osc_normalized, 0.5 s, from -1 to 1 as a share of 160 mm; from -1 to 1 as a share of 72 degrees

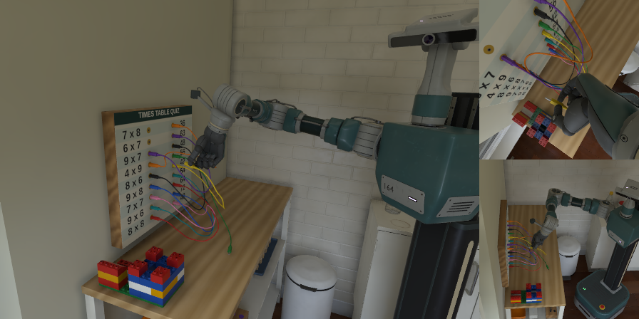R 612 -214 278, 61 30 -73, -29 -78 -56, 0, tips 18 35 106, 19 56 108, 7 45 64, -10 43 57, -22 41 52. Base. Camera 667 543 511, -24 -93 -26, -97 24 5

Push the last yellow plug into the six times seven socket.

[0.410, -0.376, 0.275, 0.115, -0.042, -0.139, 1.00, 0.006, 0.013, -0.006, 0.006, -0.006, -0.006, 0.000, 0.000, 0.000, 0.004, 0.006, -0.002, -0.002, 0.000, -0.006, 0.000, 0.000, 0.000]
